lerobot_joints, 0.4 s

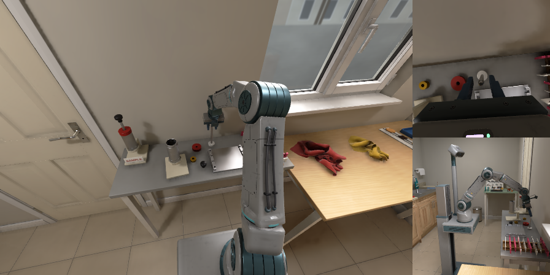R joints 14 34 19 90 -18 38 13, 687 -7 146, 34 0 -94, -1 -100 0, 36. Torso joints 526. Base. Camera 7 137 685, 74 -12 -67, -16 -99 0
{"j1.pos": 14.0, "j2.pos": 33.9, "j3.pos": 19.2, "j4.pos": 90.4, "j5.pos": -17.6, "j6.pos": 38.3, "j7.pos": 12.9, "grip.pos": 33, "t1.pos": 525.8, "forward.pos": 0.0, "left.pos": 0.0, "turn_left.pos": 0.0}

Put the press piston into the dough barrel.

{"j1.pos": 13.4, "j2.pos": 35.5, "j3.pos": 18.5, "j4.pos": 90.2, "j5.pos": -18.2, "j6.pos": 36.7, "j7.pos": 13.3, "grip.pos": 33, "t1.pos": 525.9, "forward.pos": 0.0, "left.pos": 0.0, "turn_left.pos": 0.0}
